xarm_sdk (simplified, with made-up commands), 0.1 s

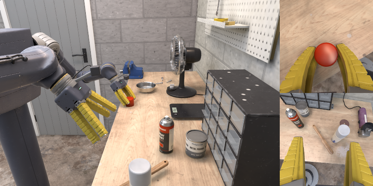R 605 -119 252, 64 21 -74, 32 -95 0, 110. L 387 480 24, 61 -7 -79, -12 -99 0, 54. Camera 878 -536 553, -35 85 -39, 93 37 -3
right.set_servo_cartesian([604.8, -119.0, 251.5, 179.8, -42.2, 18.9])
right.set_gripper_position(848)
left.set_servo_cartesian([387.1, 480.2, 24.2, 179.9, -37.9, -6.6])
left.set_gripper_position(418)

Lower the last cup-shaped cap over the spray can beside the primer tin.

right.set_servo_cartesian([605.0, -118.9, 251.5, 179.8, -42.2, 18.9])
left.set_servo_cartesian([387.3, 480.2, 28.1, 179.8, -37.9, -6.5])
left.set_gripper_position(297)
